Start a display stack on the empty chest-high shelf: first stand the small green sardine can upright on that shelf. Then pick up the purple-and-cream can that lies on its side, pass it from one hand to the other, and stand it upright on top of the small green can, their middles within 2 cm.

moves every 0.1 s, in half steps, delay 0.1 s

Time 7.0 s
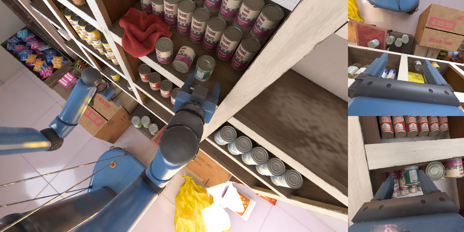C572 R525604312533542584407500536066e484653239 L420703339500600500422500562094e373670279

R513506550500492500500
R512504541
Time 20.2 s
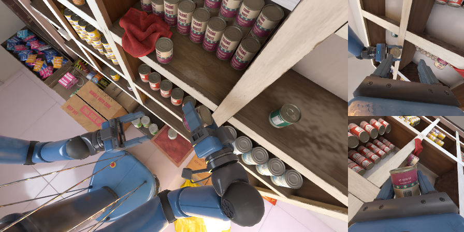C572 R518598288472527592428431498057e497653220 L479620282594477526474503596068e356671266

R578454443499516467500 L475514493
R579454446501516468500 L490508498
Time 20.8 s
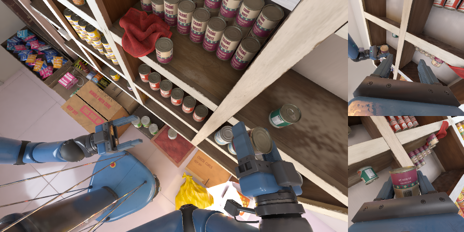C572 R546584271501532595407465513057e514640211 L475623281594477526474503596068e347670266

R594488531501516468500
R593498552502516470500
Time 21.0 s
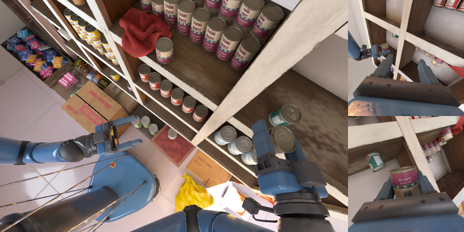C572 R556582273510531594405476518057e517636211 L475623280594477526474503596068e347670266

R590506564502514472500
R584510566501514474500 L500500500
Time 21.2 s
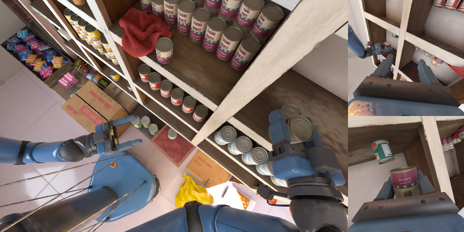C572 R567582279519529594404487523057e518635214 L475623281594477527473503596068e347670266

R568514559501512478500
R541522549501506487500
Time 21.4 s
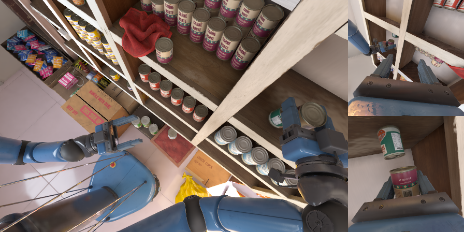C572 R576583286526527593404496528057e518633218 L475623281594477527473503596068e347670266

R520520533500504496500
hold
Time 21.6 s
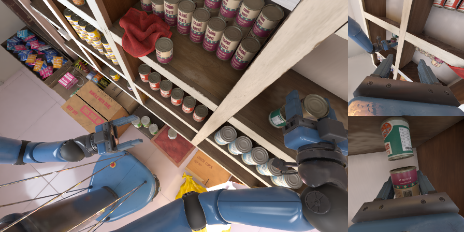C572 R580586291528526592404500529057e517633221 L475623281594477527474503596068e347670266

R498502504
hold
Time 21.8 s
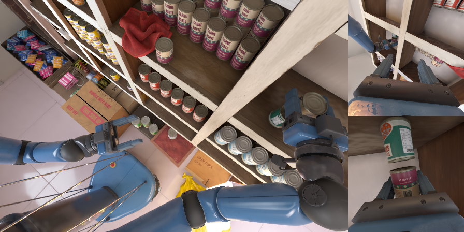C572 R580586292529526592405500530057e517634222 L475623281594477527474503596068e347670266

hold
R500506500
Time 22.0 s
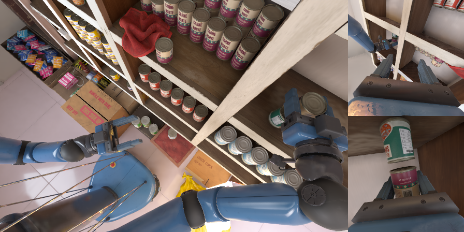C572 R580586292529526592405500530057e516634222 L475623281594477527474503596068e347670266

R500514500
R499516502
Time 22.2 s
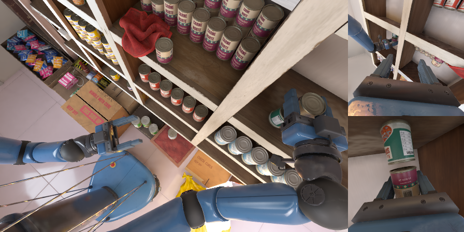C572 R580588292529526592405500530057e516634222 L475623281594477527474503596068e347670266

R497514501501500498517
R498508499
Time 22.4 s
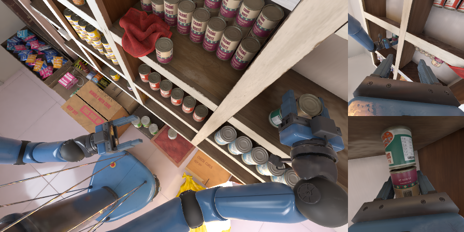C572 R580589292529526592405500530057e515635222 L475623281594477527474503596068e347670266

hold
hold
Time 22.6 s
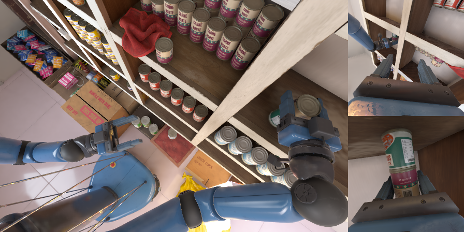C572 R580590292529525592405501530067e515636222 L475623281594477527474503596068e347670266

hold
hold
hold
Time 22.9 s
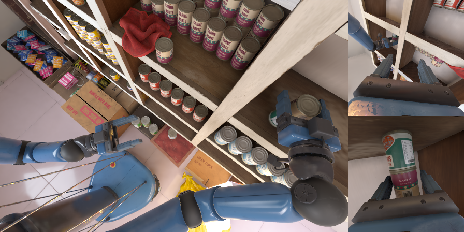C572 R580590292529526592405500530074e514636222 L475623281594477527474503596068e347670266

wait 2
R495498482
R489496462
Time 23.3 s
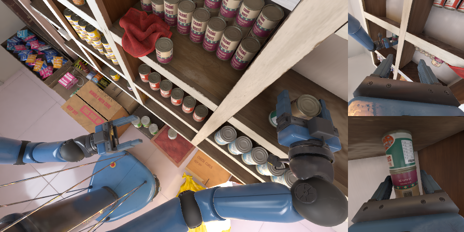C572 R580590292529526592405501530074e515636222 L475623281594477526474503596068e347670266

R481494439
R475494423
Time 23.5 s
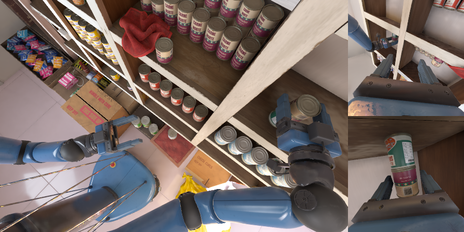C572 R579590288529526592405501530074e514637220 L475623281594477527474503596068e347670266

R472498415
R472504415
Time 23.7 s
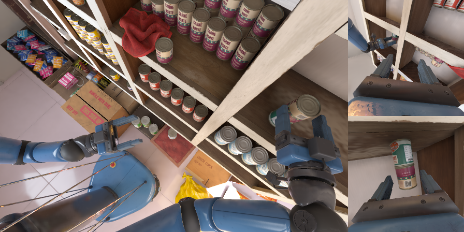C572 R576589280529526592405501530074e514639215 L475623281594477526474503596068e347670266

R472512420
R474518425
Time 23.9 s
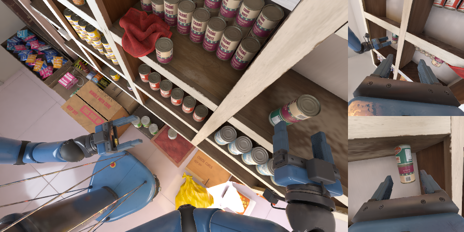C572 R573590270529526592405501530074e513642209 L475623280594477526474503596068e347670266

R479518440499498502500
R484512458
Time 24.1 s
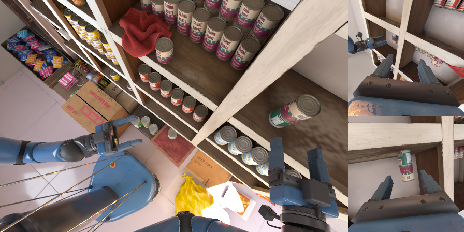C572 R570592262529526592405501530074e511644204 L475623281594477526474503596068e347670266

R492506479
hold
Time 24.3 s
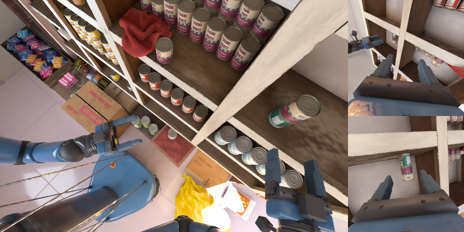C572 R568593257529526592405500530074e510646201 L475623280594477526474503596068e347670266

hold
hold
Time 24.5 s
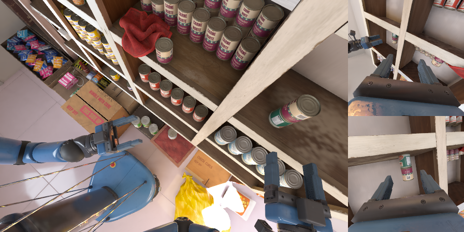C572 R568593256529526592404500530074e510646201 L475623280594477526474503596068e347670266

hold
hold
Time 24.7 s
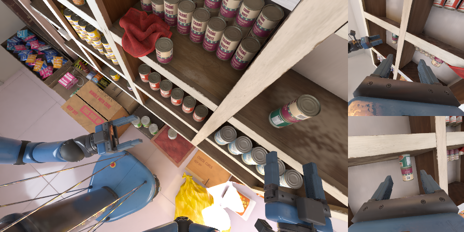C572 R568593256528526592404500529074e510646201 L475623281594477527474503596068e347670266

hold
hold
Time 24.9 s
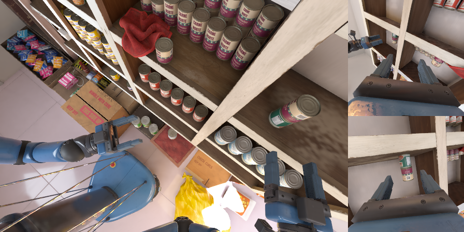C572 R568593256528526592404500529074e510646201 L475623281594477526474503596068e347670266

hold
hold
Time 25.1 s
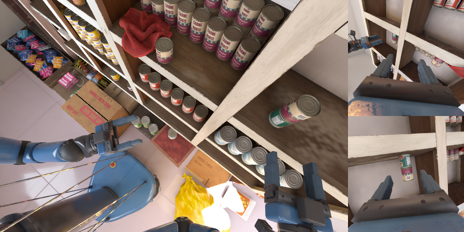C572 R568593256528526592404500529074e510646201 L475623281594477526474503596068e347670266

hold
hold
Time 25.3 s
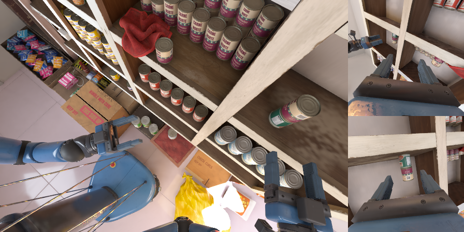C572 R568593256528526592404500529074e510646201 L475623281594477527474503596068e347670266

done
